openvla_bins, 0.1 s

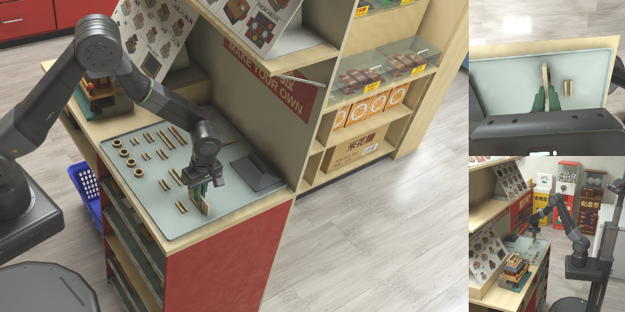R -102 116 1490, -12 71 69, -81 33 -49, 7. Base. Camera 1179, 12 -71 -69

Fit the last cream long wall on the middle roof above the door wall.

127 121 124 128 128 128 0 128 128 128
